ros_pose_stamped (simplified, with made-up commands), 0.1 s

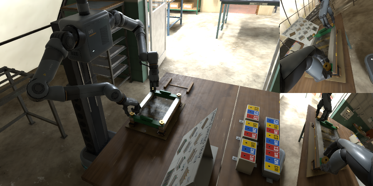R 393 -143 102, 1 -1 -100, 55 83 -1, 30, tips 17 24 124, 26 70 124, 6 70 125, -13 41 65. L 394 150 99, -2 2 -100, -51 86 2, 29, tips 17 -24 123, 26 -70 125, 6 -70 124, -13 -42 58. Base. Camera 917 -932 893, -41 71 -57, 88 46 -6
right_pose: {position: {x: 0.3929, y: -0.1433, z: 0.1017}, orientation: {x: 0.288, y: 0.958, z: -0.005, w: 0.005}}
right_gripper: {position: 0.0297}
right_thumb: {thumb_x: 0.0167, thumb_y: 0.0237, thumb_z: 0.1239}
right_index: {index_x: 0.0256, index_y: 0.0701, index_z: 0.1244}
right_middle: {middle_x: 0.0056, middle_y: 0.0696, middle_z: 0.1248}
right_ring: {ring_x: -0.0132, ring_y: 0.0406, ring_z: 0.0649}
left_pose: {position: {x: 0.3940, y: 0.1505, z: 0.0990}, orientation: {x: 0.262, y: -0.965, z: -0.011, w: 0.006}}
left_gripper: {position: 0.0291}
left_thumb: {thumb_x: 0.0169, thumb_y: -0.0241, thumb_z: 0.1234}
left_index: {index_x: 0.0256, index_y: -0.0696, index_z: 0.1250}
left_middle: {middle_x: 0.0056, middle_y: -0.0698, middle_z: 0.1242}
left_ring: {ring_x: -0.0135, ring_y: -0.0423, ring_z: 0.0579}
base: {forward: 0.0000, left: 0.0000, turn_left: 0.000}

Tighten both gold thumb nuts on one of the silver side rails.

right_pose: {position: {x: 0.3944, y: -0.1443, z: 0.1019}, orientation: {x: 0.089, y: 0.996, z: -0.004, w: 0.001}}
right_gripper: {position: 0.0296}
right_thumb: {thumb_x: 0.0167, thumb_y: 0.0241, thumb_z: 0.1239}
right_index: {index_x: 0.0257, index_y: 0.0699, index_z: 0.1243}
right_ring: {ring_x: -0.0133, ring_y: 0.0404, ring_z: 0.0661}
left_pose: {position: {x: 0.3948, y: 0.1478, z: 0.1003}, orientation: {x: 0.448, y: -0.894, z: -0.005, w: 0.003}}
left_gripper: {position: 0.0287}
left_thumb: {thumb_x: 0.0169, thumb_y: -0.0238, thumb_z: 0.1234}
left_index: {index_x: 0.0253, index_y: -0.0687, index_z: 0.1249}
left_middle: {middle_x: 0.0056, middle_y: -0.0694, middle_z: 0.1244}
left_ring: {ring_x: -0.0135, ring_y: -0.0416, ring_z: 0.0598}
base: {forward: -0.0001, left: 0.0000, turn_left: 0.000}
